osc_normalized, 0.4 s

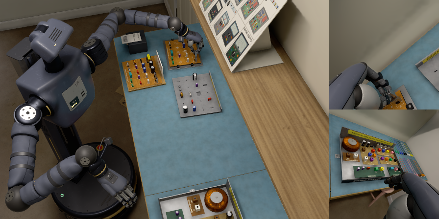R 544 -277 224, 0 0 -100, 100 0 0, 96, tips 15 -12 123, 21 106 124, 4 106 125, -13 107 122, -28 104 102. L 375 683 98, 3 2 -100, -80 -59 -4, 4, tips 15 -37 124, 23 -55 126, 6 -56 125, -10 -42 56, -22 -42 51. Base. Camera 1069 -729 1486, -35 53 -77, 87 50 -6

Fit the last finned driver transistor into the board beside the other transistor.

[0.000, 0.000, 0.000, 0.000, 0.000, 0.000, -1.00, 0.000, 0.000, 0.000, 0.000, 0.000, 0.000, 0.000, 0.000, 0.000, 0.000, 0.000, 0.000, 0.000, 0.000, 0.000, -0.141, 0.207, -0.209, 0.011, 0.006, 0.013, 1.00, 0.000, 0.000, 0.000, 0.000, 0.000, 0.000, 0.000, 0.000, 0.000, 0.000, 0.000, 0.000, 0.000, 0.000, 0.000, 0.000, 0.000, 0.000]
